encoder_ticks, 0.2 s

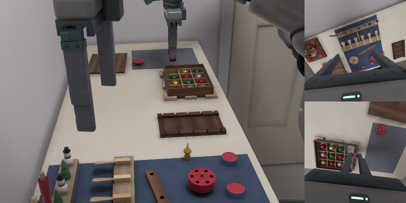R joints 136 52 -120 110 117 -89 39, 523 -326 82, 0 -1 -100, 18 -98 1, 24. L joints 151 36 -138 63 132 -108 13, 583 432 303, 0 0 -100, 0 -100 0, 128. Torso joints 391. Base. Camera 438 910 563, 11 -87 -48, -99 -12 -3
3595,2645,678,3297,3377,1033,2496,24,3761,2462,478,2762,3545,824,2192,128,391,0,0,2048

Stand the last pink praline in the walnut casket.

3569,2617,678,3333,3371,1084,2549,24,3761,2462,478,2763,3545,824,2192,128,391,0,0,2048
